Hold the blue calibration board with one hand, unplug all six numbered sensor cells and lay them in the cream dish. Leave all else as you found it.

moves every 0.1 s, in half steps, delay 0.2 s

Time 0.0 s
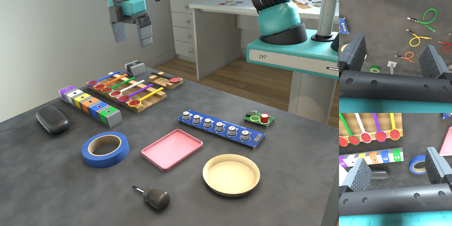C532 R469559440500600500573500432094 L588562368501600501573500432094

hold
R504500496502504498500 L494500501502496498500
R513500489502510496500 L485500506504490496500
R526504483505518494500 L477504509509482493500
R535508476507526491500 L468506512511472491500
R544514467510532487500 L458512515515464490500
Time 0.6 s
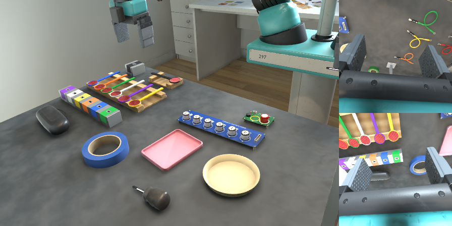C532 R472559438503600502567500426094 L585562369503600504578500438094

R552516464512540485497 L450516518521456490489
R557522460510546481500 L445520520525452491500
R557524460508546481495 L445520522525450491479
R555528462508546479500 L445522522527450493500
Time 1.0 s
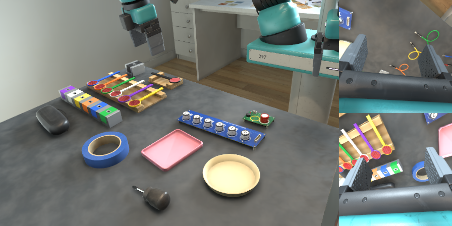C532 R484563430516599507543500410091 L574566373507598521594500466083

R555526460504546478496 L445524520527450497479
R553528460503546478500 L445526520526452501500
R553530458501546478496 L445526520528452503479
R553534458499544478500 L446528518526452505500
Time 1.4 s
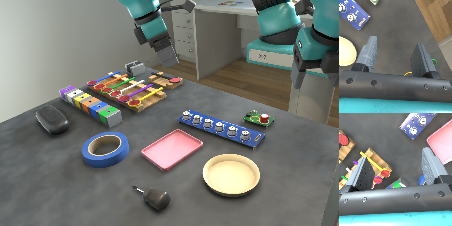C532 R496569421533594503508500400084 L562571378498591541600500504053

R553534458496544479500 L444530516525452507490
R551538458496544479500 L442534515525452509500
R549538459494544479500 L444534516523452511500
R547544459492544481500 L444536514520454514500
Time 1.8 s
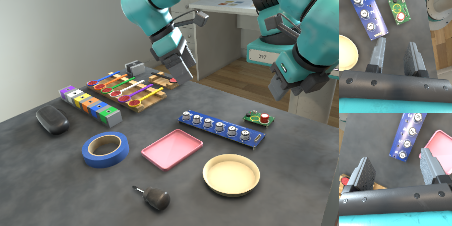C532 R508577411546588488474500403080 L549578382477581554592499540034

R545546461490542483500 L448540512518456516500
R538546466490536485500 L455542509517460514500
R529542473491528489500 L463538508513468512500
R520534480495520493500 L473530505507476511500
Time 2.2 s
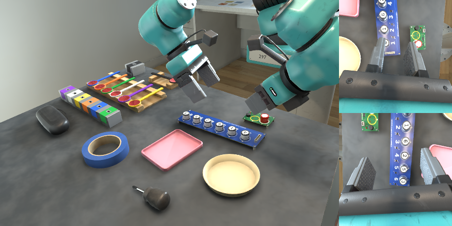C532 R518586403551580468446500416080 L538586385452570553574499568034

R516526486496514496500 L482524502505484509500
R509516493496508498500 L492516501504492504500
hold
L500500500
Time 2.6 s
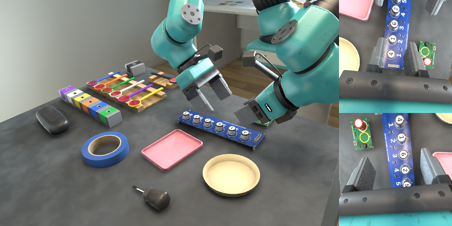C532 R521592399550577460436500423080 L533592386442564550564499577034

hold
R500500500500500500496
R500508500 L498508500
R498520498 L494518501
R496528498 L494526501
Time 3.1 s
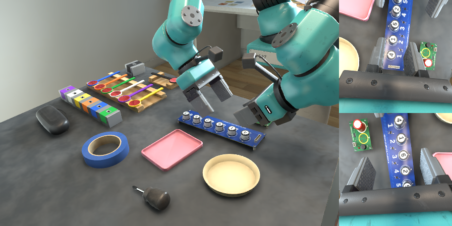C532 R521593399549577459436500423076 L533592386441564549564500577034

R498530498 L496530502
R500532498 L498528502
R500530500 L500524500
R500528500 L500522500
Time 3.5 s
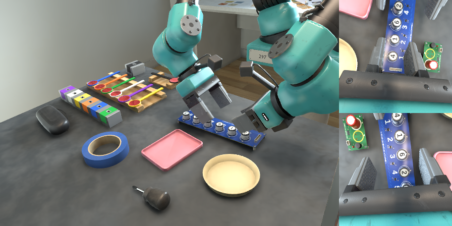C532 R521599399549577459436500423076 L532598386441564549564500577034

R500522500 L500516500
R500516500 L500508500
R500512500
R500508500
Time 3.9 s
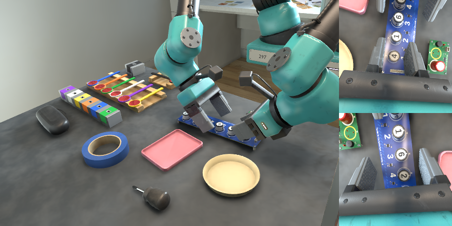C532 R521604399549577459436500423076 L532602386441564549564500577034

hold
R500500500500502500473
hold
hold
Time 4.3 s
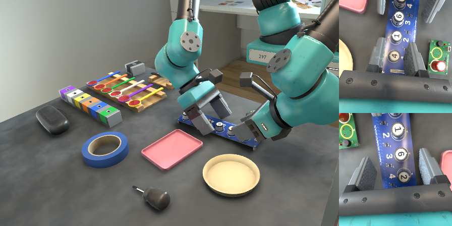C532 R521605399549577459436500423075 L532602386441564549564500577034

hold
hold
hold
R500502500
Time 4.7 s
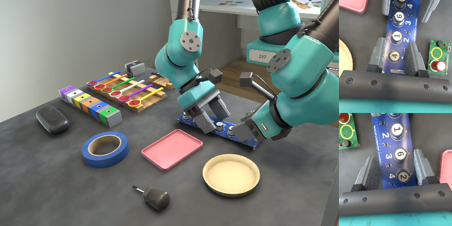C532 R521605399549577459436500423059 L532602386441564549564500577034

R500510500
R500516500
R500518500
hold
hold
L498502500500500500475
hold
L500500500
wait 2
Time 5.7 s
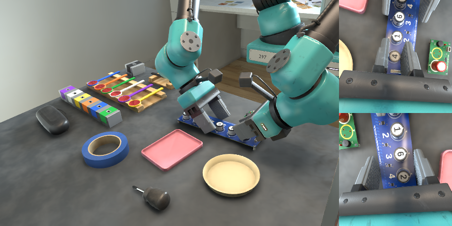C532 R521605399549577458435500424059 L532602386441564549564500577019

hold
L500498500
L500494500
L500486500
L500476500
L498470496500498500500
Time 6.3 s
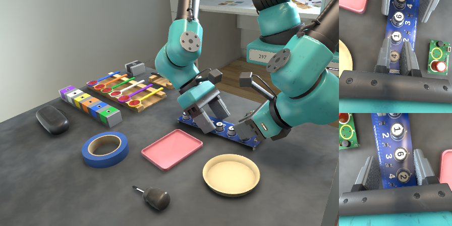C532 R521605399549576458435500424059 L532602386441564549564500577019

L489468487500494500500
L477466471500490500500
L462474449500486500500
L447484432500482500500
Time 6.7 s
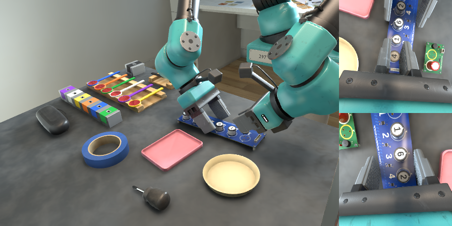C532 R521605399549576458435500424059 L530595384440564547562500579018

L444496427500482500500
L444502427500482502500
L447510432500482502500
L456514443500484500500
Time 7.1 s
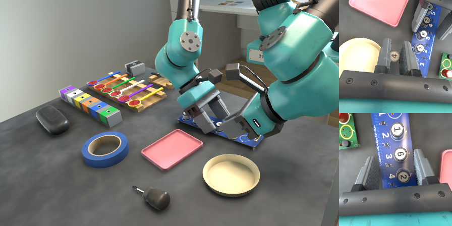C532 R521605399549576458435500424059 L519592370435565540552500586018

L469518458500488500500
L479516473500492502500
L489510487
L496504496
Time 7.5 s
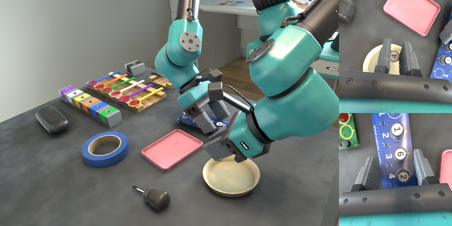C532 R521605399549576458435500424059 L511594359431564533543500590018

hold
hold
L498510500
L498520500
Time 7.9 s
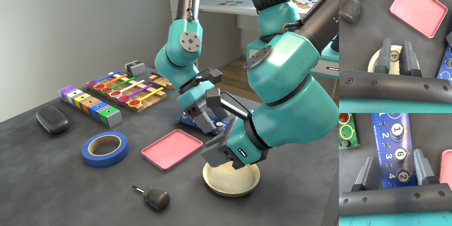C532 R521605399549576458435500424059 L510595358430564532542500591018

L500524500
L500520498
L498520498
L498518500
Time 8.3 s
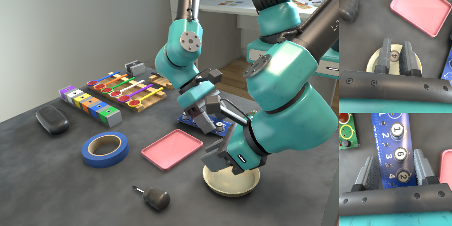C532 R521605399549576458435500424059 L510599358430564532542500591018

L500514500
L500510498500500498510
L500506498500500498506
hold
